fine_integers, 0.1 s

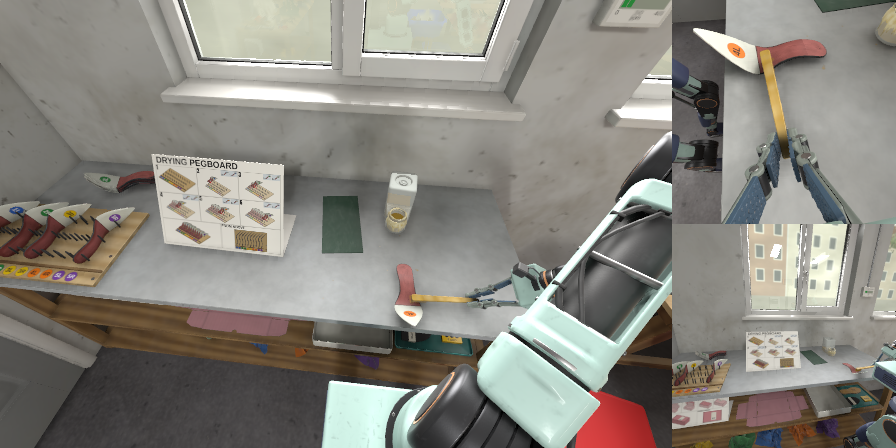R 386 -212 38, 12 58 -80, 98 4 18, 13. Base. Head 6 49. Camera -2 143 762, 66 7 -75, 10 -99 0
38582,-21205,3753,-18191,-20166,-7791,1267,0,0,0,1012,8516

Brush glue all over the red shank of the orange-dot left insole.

38581,-19507,3639,-18177,-20188,-7772,921,-1,4,0,982,8502
